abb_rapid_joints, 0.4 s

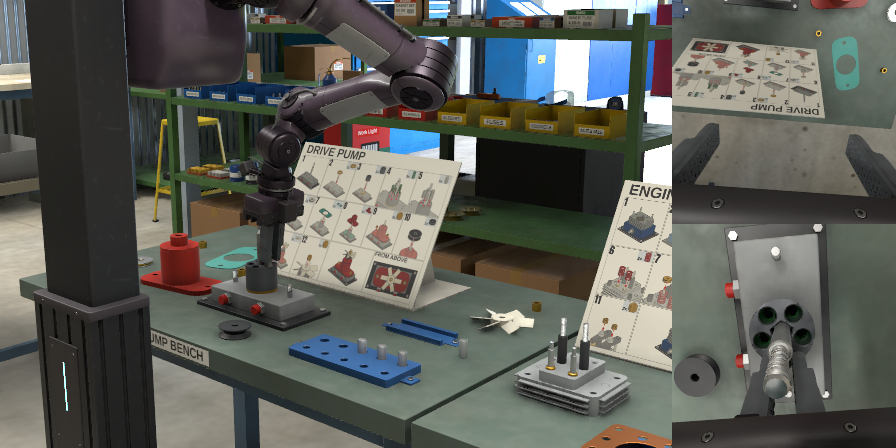R joints 54 29 -102 111 -62 -39 -107, 258 -26 113, 0 14 -99, 100 0 0, 13. L joints 140 15 -124 87 -75 49 154, 504 91 550, 0 0 -100, 0 100 0, 110. Torso joints 922. Base. Camera -908 -1270 574, 71 66 -23, 68 -74 -1
T_ROB_R: MoveAbsJ [53.6,28.6,-102.4,110.7,-61.7,-38.7,-107.4], vmax, fine, tool0;
T_ROB_R: g_MoveTo 13.4;
T_ROB_L: MoveAbsJ [140.3,14.6,-124.2,87.4,-75.5,48.7,154.0], vmax, fine, tool0;
T_ROB_L: g_MoveTo 110.0;
Set_torso [921.9];
Set_base [0.0,0.0,0.0];

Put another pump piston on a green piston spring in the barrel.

T_ROB_R: MoveAbsJ [53.1,28.4,-102.9,109.7,-60.3,-38.9,-108.7], vmax, fine, tool0;
T_ROB_R: g_MoveTo 28.8;
Set_base [0.1,0.1,0.0];
